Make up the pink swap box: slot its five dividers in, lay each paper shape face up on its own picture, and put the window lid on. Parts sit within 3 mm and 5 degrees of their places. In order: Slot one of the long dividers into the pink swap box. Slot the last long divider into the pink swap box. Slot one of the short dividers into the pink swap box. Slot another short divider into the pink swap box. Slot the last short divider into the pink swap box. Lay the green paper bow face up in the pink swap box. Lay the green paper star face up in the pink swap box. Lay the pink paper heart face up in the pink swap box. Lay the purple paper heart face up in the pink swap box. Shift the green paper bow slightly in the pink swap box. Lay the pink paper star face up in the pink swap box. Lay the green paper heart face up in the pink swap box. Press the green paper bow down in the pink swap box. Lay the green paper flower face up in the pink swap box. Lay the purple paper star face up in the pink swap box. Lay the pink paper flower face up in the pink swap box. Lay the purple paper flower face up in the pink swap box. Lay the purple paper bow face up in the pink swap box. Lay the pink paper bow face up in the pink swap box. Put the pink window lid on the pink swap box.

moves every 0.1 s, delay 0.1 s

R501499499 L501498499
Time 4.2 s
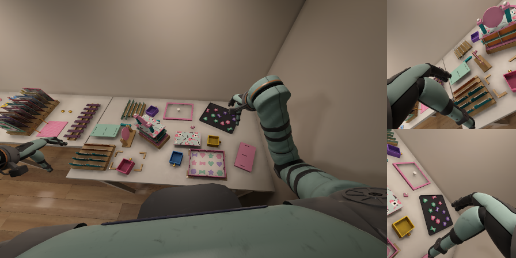C556 R540596334500600500491500600081t513490603i518589604m503590605e582607281 L377607294500600500509500400080t513510603i518411604m503411605e382590202 E495555

E509499
E532496
E564492
E596487
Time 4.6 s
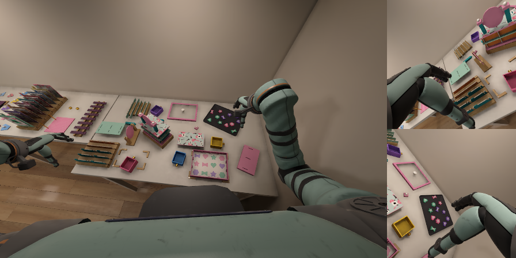C556 R548596330500600500499500600081t513490603i518589604m503590605e585607275 L382608302500600500501500400080t513510603i518411604m503411605e380590211 E499554

E622484
E636482
E637482
E625483
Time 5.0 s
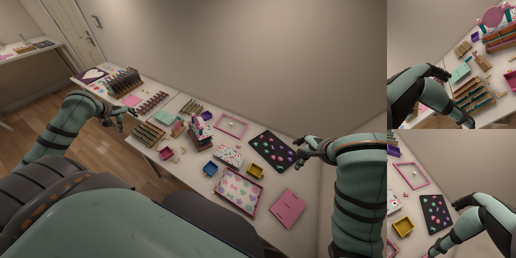C552 R591598291500600500549500587081t513490603i518589604m503590605e596609224 L434609350500600500451500413080t513510603i518411604m503411605e387591272 E529550

E601486
E567491
hold
hold
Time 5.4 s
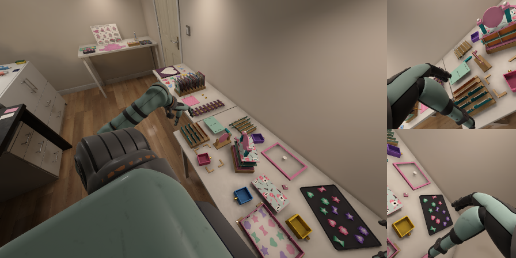C548 R609599246500600500581500558081t513490603i518589604m503590605e585610183 L491610366500600500419500442080t513510603i518411604m503411605e415592315 E554547

hold
hold
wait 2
L499499499t500499500
L493500501t500494501i500506501m500506500
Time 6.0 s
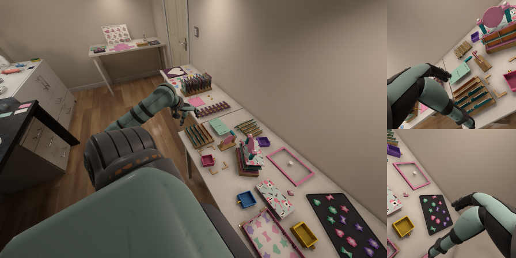C548 R609599244500600500582500557081t513490603i518589604m503590605e585610182 L493610366500600500418500443080t513510603i518411604m503411605e417592316 E555547

L485502504t500489501i500511501m500512500
L472505509500501500500t500485501i500513501m500512500
L460509513500502500500t500487500i500511500m500512500
L453510515501502500500t500489500i500511500m500512500e492504480
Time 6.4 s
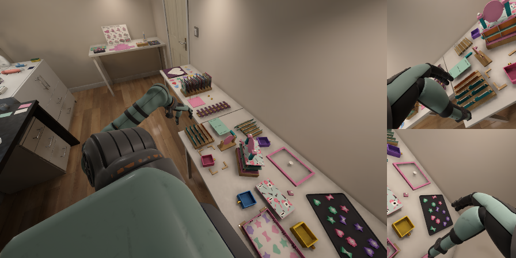C548 R609599244500600500582500557081t513490603i518589604m503590605e584610182 L484613369500600499417500444062t513497605i518424606m503422605e414593312 E555547

L451510516501502500500t500488500i500510500m500512500e494504483
L451511517500502501500t500487500i500511500m500512500e495501488
L451511517t500489500i500512500m500512500
L451511517500501501500t500490500i500513500m500512500
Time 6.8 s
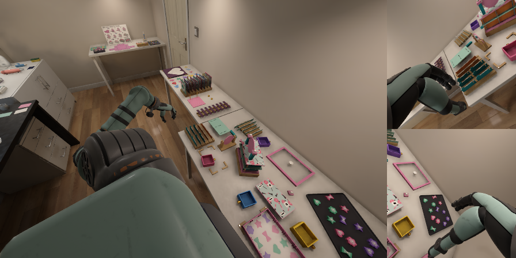C548 R609599244500600500582500557081t513490603i518589604m503590605e585610182 L459619378500600500415500447030t513482605i518439606m503439605e411594304 E555547

L451511517501502501500t500497499i500504499m500502499
L451511517501502501500t501484495i500511496m500506498
L451511517500502501500t500497500i500503500m500503500e502497509
L451510516500502501500e504496514
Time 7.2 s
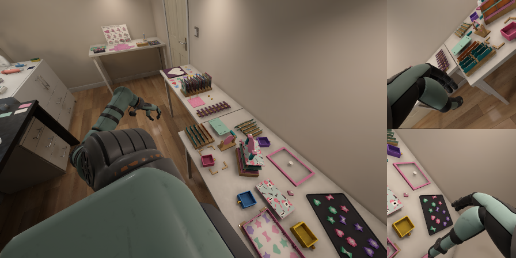C548 R609599244500600500582500557081t513490603i518589604m503590605e585610182 L440624385501600500414500449011t513471603i518449604m503446604e410592304 E555547

L452510517t500499500i500500501m500501500
L454510517501501501500t502481493i499513495m500507497
R501499499 L458509515501502501500t500501500i500499500m500501500
L469506511t499506502m500499501
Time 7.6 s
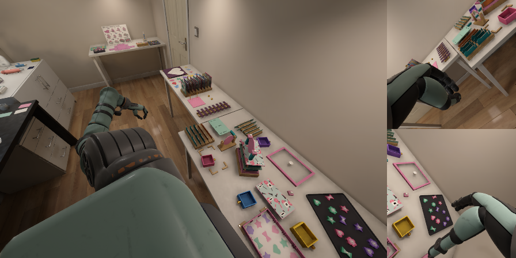C548 R609599244500600500582500557081t513490603i518589604m503590605e585610182 L419630392501600500413501451000t514464601i517455603m503451603e412589312 E555547

L480503507
L491500503
hold
hold
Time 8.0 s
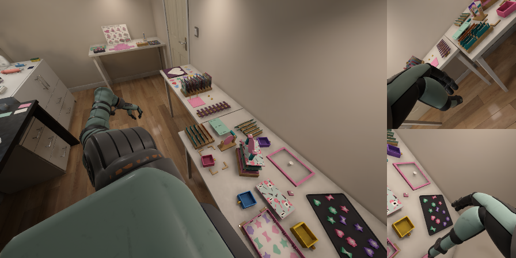C548 R610599244500600500582500557081t513490603i518589604m503590605e585610182 L411632395501600500412501452012t512473604i518448605m503448605e414585319 E555547

hold
hold
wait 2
L501497499
L501496498
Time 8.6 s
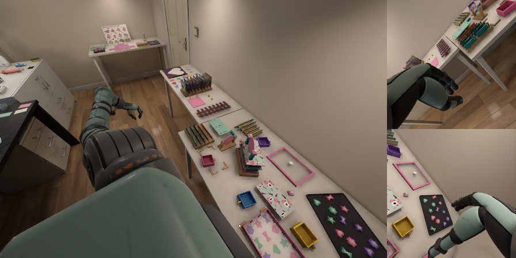C548 R610599244500600500582500557081t513490603i518589604m503590605e585610182 L411632395500600500412500452013t512473604i518448605m503448605e414585319 E555547

hold
hold
hold
B499501499
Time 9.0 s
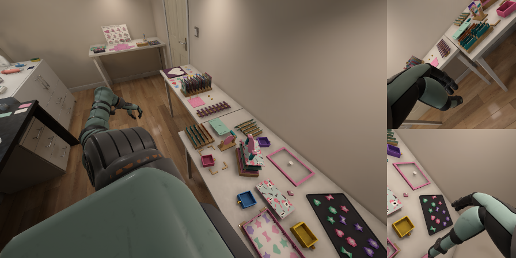C548 R610599244500600500582500557081t513490603i518589604m503590605e585610182 L411631395500600500412500452013t512473604i518448605m503448605e413585318 E555547

B497503494
B495505487
B492508481
B489512474
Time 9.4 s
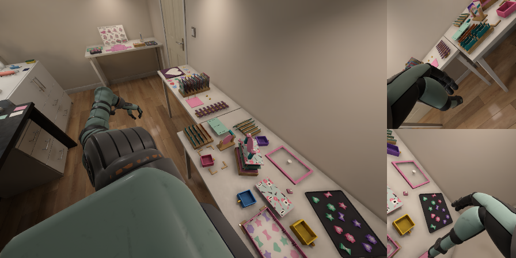C548 R609599244500600500582500557081t513490603i518589604m503590605e585610183 L411631395500600500412500452013t512473604i518448605m503448605e413585318 E555547

B486515468
B484517462
B482520456
B480523450
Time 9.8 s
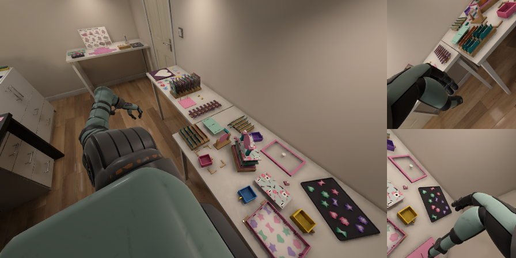C548 R609599244500600500582500557081t513490603i518589604m503590605e587610183 L411631395500600500412500452013t512473604i518448605m503448605e413585317 E555547

B478525445
L499499500 B476527441
B474529436
B472531432
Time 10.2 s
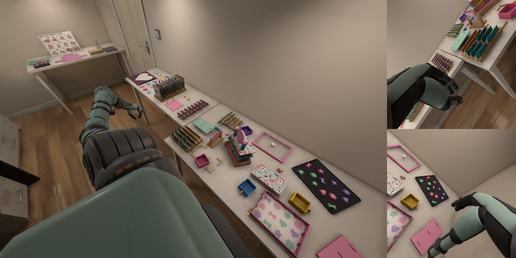C548 R609599244500600500582500557081t513490603i518589604m503590605e584610182 L411631395500600500412500452013t512473604i518448605m503448605e413585319 E555547

B471533429
B470535425
B469536423
B468537421
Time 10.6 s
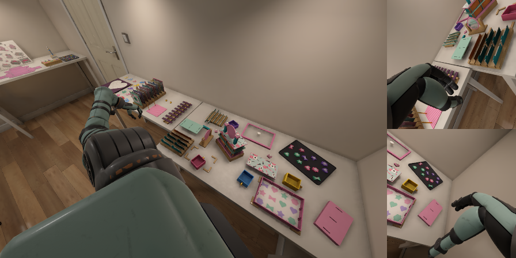C548 R609599244500600500582500557081t513490603i518589604m503590605e589610185 L411631396500600500412500452013t512473604i518448605m503448605e413585316 E555547

B468538419
B468538418
B467538418
B467539417
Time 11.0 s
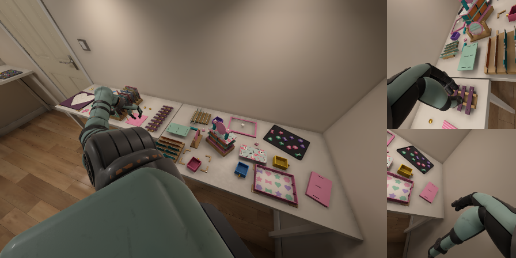C548 R610599244500600500582500557081t513490603i518589604m503590605e585610182 L411631395500600500412500452013t512473604i518448605m503448605e414585319 E555547

B467539418
B468538420
B468537420
B469535423
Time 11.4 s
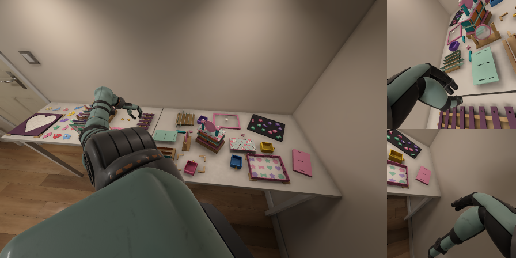C548 R610599244500600500582500557081t513490603i518589604m503590605e585610182 L411631395500600500412500452013t512473604i518448605m503448605e414585319 E555547

B470534426
B472533429
B473532432
B474530436
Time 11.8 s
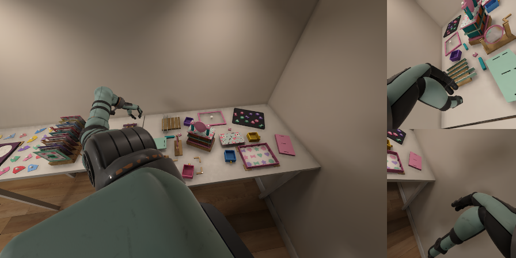C548 R610599244500600500582500557081t513490603i518589604m503590605e589610184 L411631395500600500412500452013t512473604i518448605m503448605e414585316 E555547

B476527441
B478524446
B480522451
B482520457
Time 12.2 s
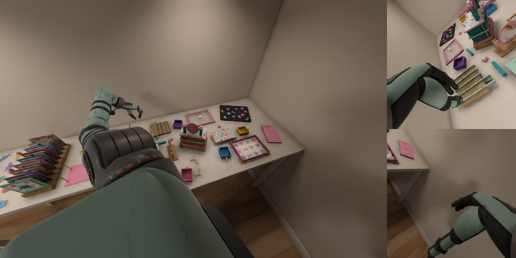C548 R610599244500600500582500557081t513490603i518589604m503590605e588610183 L412631395500600500412500452013t512473604i518448605m503448605e414585316 E555547

B484517462
B487514468
B490512475
B492509481
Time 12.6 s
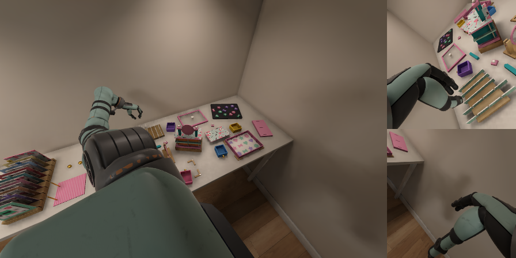C548 R610599244500600500582500557081t513490603i518589604m503590605e587610182 L412631395500600500412500452013t512473604i518448605m503448605e414585317 E555547

B494505487
hold
hold
hold
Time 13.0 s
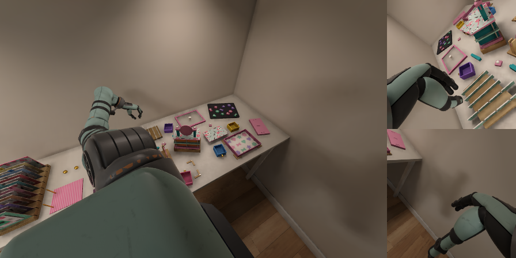C548 R610599244500600500582500557081t513490603i518589604m503590605e585610181 L412631395500600500412500452013t512473604i518448605m503448605e414585318 E555547

hold
hold
hold
hold
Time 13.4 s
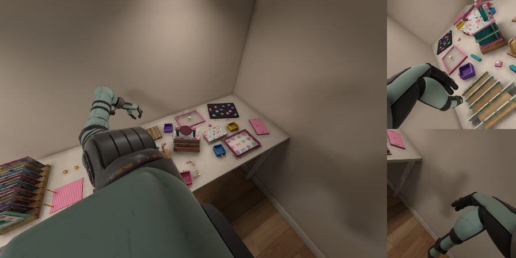C548 R609599244500600500582500557081t513490603i518589604m503590605e584610182 L411631395500600500412500452013t512473604i518448605m503448605e413585318 E555547

hold
hold
hold
hold
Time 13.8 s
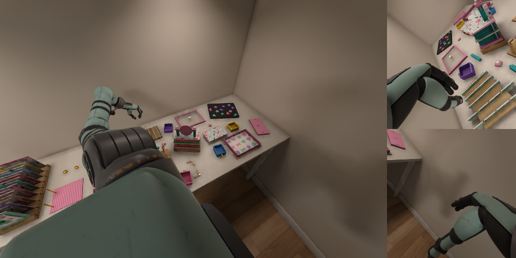C548 R610599244500600500582500557081t513490603i518589604m503590605e585610182 L411631395500600500412500452013t512473604i518448605m503448605e414585318 E555547

R500502500e515491485 L500502499e500502501
R500510500e534478466 L500509499e499507500
R501518499e540474460 L501516499e498514500
R502524498e536475466 L501521499e500519501
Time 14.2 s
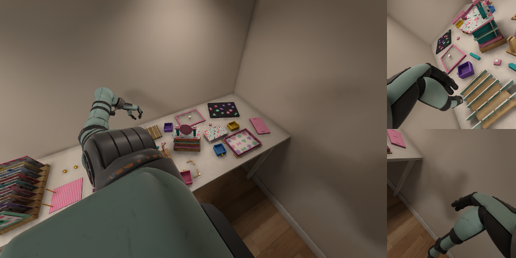C548 R609600244500600499582500557081t513490603i518589604m503590605e591603174 L411632395500600500412500452013t512473604i518448605m503448605e413584318 E555547

R501525498e529478474 L501523499e501520501
R501521499e522483483 L501520500e500519501
R500518500e519485488 L500518500e501518501
R500516499e517484491 L500516499e500517500
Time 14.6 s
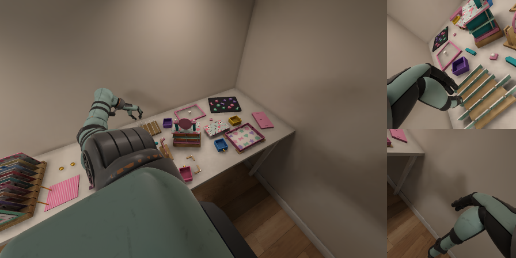C549 R607601242500600499582500557081t513490603i518589604m503590605e601584161 L408632393500600500412500452013t512473604i518448605m503448605e410582317 E555547

R500512498e516482493 L500512499e499515499
Re513479495 L500504499e498510499
hold
hold
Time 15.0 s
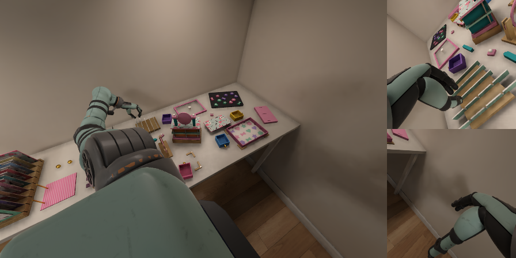C549 R605598241500600500582500557081t513490603i518589604m503590605e606569157 L406629392500600500412500452013t512473604i518448605m503448605e408581315 E555547

hold
hold
hold
L499498500
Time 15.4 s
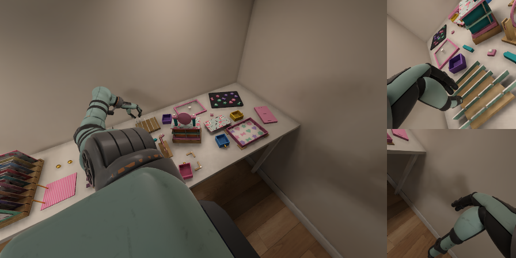C549 R605598241500600500582500557081t513490603i518589604m503590605e607568157 L406630392500600500412500452013t512473604i518448605m503448605e408581315 E555547

L496497502502501501500e507506504
L492499502503501502500e514515507
L489505498e520519510
L491512493499500500500e524518512
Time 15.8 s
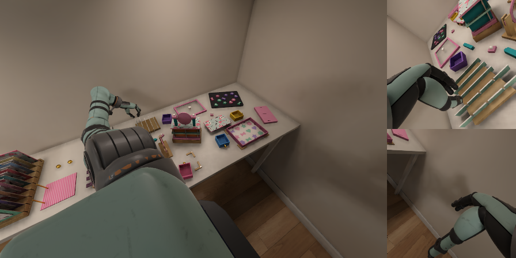C549 R605598241500600500582500557081t513490603i518589604m503590605e606568157 L403630393499600503412501452013t512473604i518448605m503448605e413586318 E555547

L497515490497500499500e521515510
L501513491e514511506
R500499498 L501505495e506506503
hold
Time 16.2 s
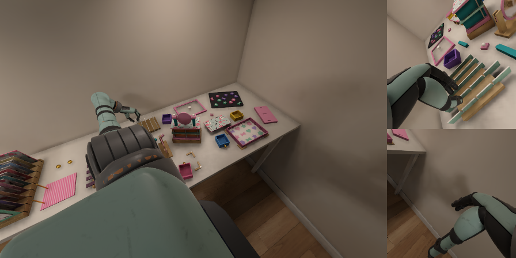C549 R605598241500600500582500557081t513490603i518589604m503590605e606568156 L402636390500600501412501453013t512473604i518448605m503448605e419591321 E555547

hold
hold
L499502499499500500500
L499505498
L499509498
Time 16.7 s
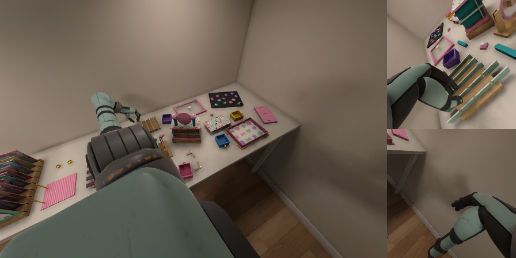C549 R605598241500600500582500557081t513490603i518589604m503590605e606568157 L402637390500600500412500453013t512473604i518448605m503448605e420591322 E555547

L498512498
L498510498
L499506498
hold
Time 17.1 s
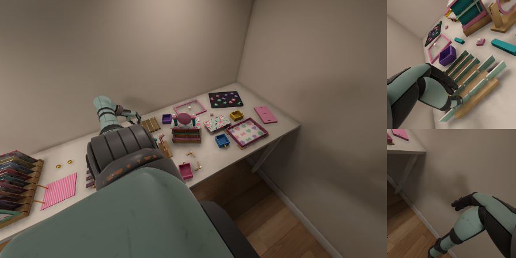C549 R605598241500600500582500557081t513490603i518589604m503590605e606568156 L401642389500600499412500453013t512473604i518448605m503448605e420590323 E555547

L500499499500499500500
hold
hold
L500501499
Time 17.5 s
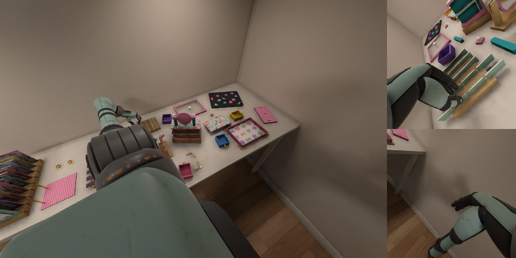C549 R605598241500600500582500557081t513490603i518589604m503590605e606568156 L401643389500600499412500452013t512473604i518448605m503448605e420590323 E555547

L500504499
L500508499
L500511499
L501510498
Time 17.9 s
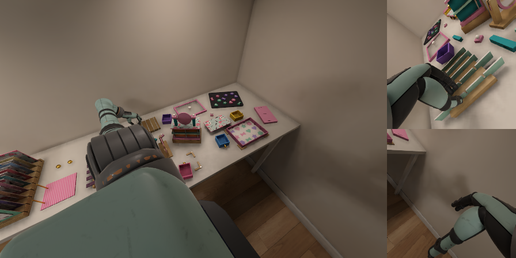C549 R605598241500600500582500557081t513490603i518589604m503590605e606568157 L401646389500600499412500452013t512473604i518448605m503448605e420589323 E555547

L500506498
L500502499
hold
hold
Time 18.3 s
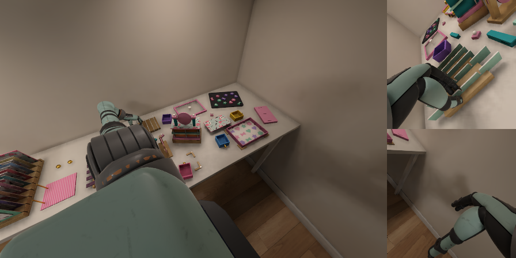C549 R605598241500600500582500557081t513490603i518589604m503590605e606568157 L401649389500600499412500452012t512473604i518448605m503449605e421588325 E555547

Lt500497500i500503500m500502501
Lt500495500i500505500m500504500
Li500505500m500505500
Lt500495500i500505500m500505500
Lt500496500i500505500m500505500
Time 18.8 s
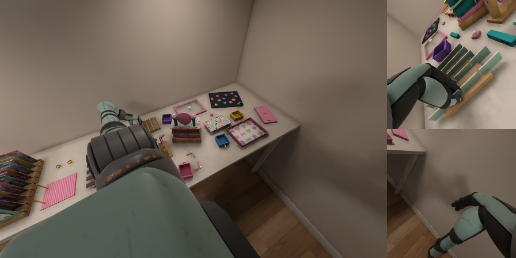C549 R605598241500600500582500557081t513490603i518589604m503590605e606568156 L401650389500600499412500452005t512470604i518452605m503452605e421588325 E555547

Lt500496500i500506500m500505500
Lt501498499i500502499m500501499
Lt501492497i499504498m500502498
Lt502487494i499506496m500503497
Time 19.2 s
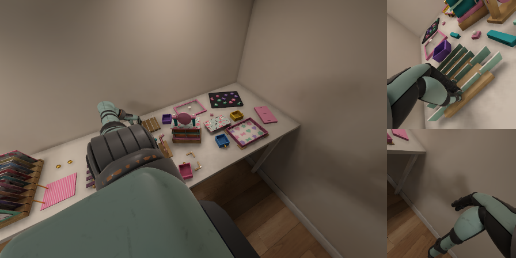C549 R605598241500600500582500557081t513490603i518589604m503590605e606568157 L401649389500600499412500452000t512468605i518456606m503456606e421588325 E555547

Lt501487495i499507497m500504498
Li500508497m501505498
L500493499
L500487499
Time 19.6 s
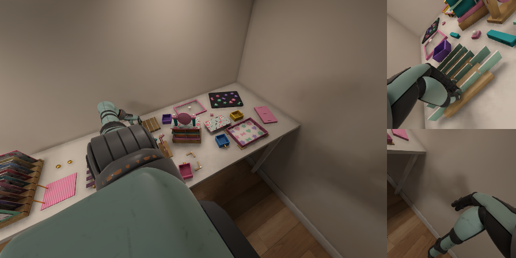C549 R605598241500600500582500557081t513490603i518589604m503590605e606568156 L401650389500600499412500452000t513466604i517455605m503455605e421588325 E555547

L500482498
L500477498
L500479499
L500486499
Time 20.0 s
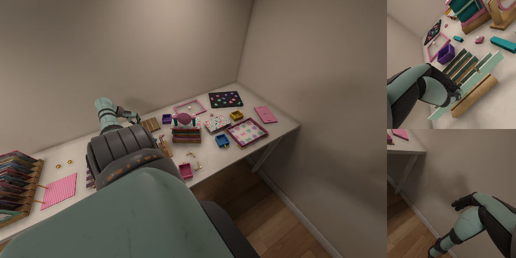C549 R605598241500600500582500557081t513490603i518589604m503590605e606568156 L401642389500600499412499452000t513466604i518456605m504455605e420591322 E555547

L500493498
L500496499
hold
hold
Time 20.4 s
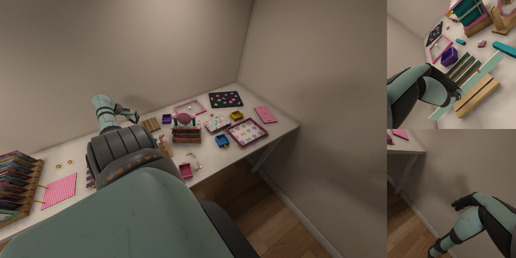C549 R605598241500600500582500557081t513490603i518589604m503590605e606568157 L401639389500600499412500452000t513466604i518456605m504455605e420591321 E555547

L500490499
L500479499
L500466498
L501455498
